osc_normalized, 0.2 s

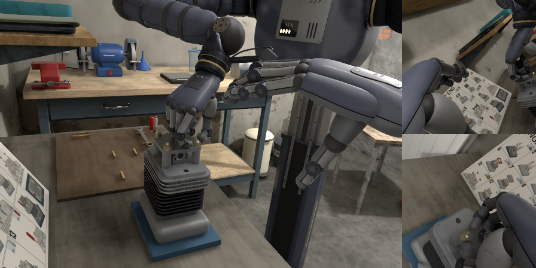R 492 -5 1054, 0 0 -100, 100 8 0, 11, tips 17 29 107, 17 66 108, 7 43 74, -10 41 66, -22 39 59. L 594 196 1166, 3 -65 -76, -4 76 -65, 96, tips 15 12 123, 21 -106 124, 4 -107 125, -13 -107 121, -28 -103 103. Base. Camera 895 335 1286, -72 -58 -36, -65 76 7

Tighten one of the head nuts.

[0.004, 0.007, -0.004, -0.001, 0.000, 0.273, 0.80, 0.005, 0.003, -0.003, 0.001, -0.005, 0.000, -0.006, 0.000, -0.001, -0.006, -0.001, -0.001, 0.000, 0.000, 0.000, 0.000, 0.000, 0.000, 0.000, 0.000, 0.000, -1.00, 0.000, 0.000, 0.000, 0.000, 0.000, 0.000, 0.000, 0.000, 0.000, 0.000, 0.000, 0.000, 0.000, 0.000, 0.000, 0.000, 0.000, 0.000]
